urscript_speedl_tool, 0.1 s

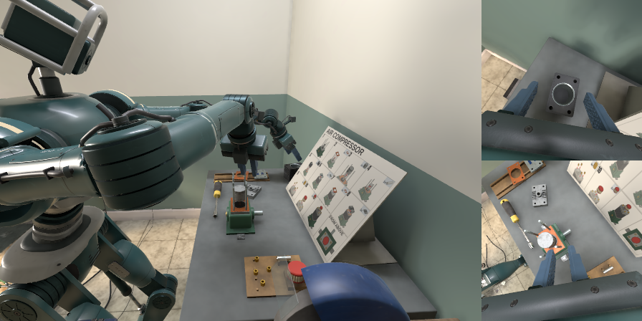R 20 283 614, 14 90 42, 95 1 -32, 22. L 229 383 998, 54 82 19, 32 1 -95, 78. Base. Camera 497, 0 38 93, 100 1 0

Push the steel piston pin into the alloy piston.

speedl(in_tool([-0.100, 0.124, 0.008, -0.52, 0.24, 0.95]), a=5) # right
rq_move(204) # right
speedl(in_tool([0.000, 0.000, 0.000, 0.00, 0.00, 0.00]), a=5) # left
rq_move(73) # left
set_base([0.000, 0.000, 0.00])
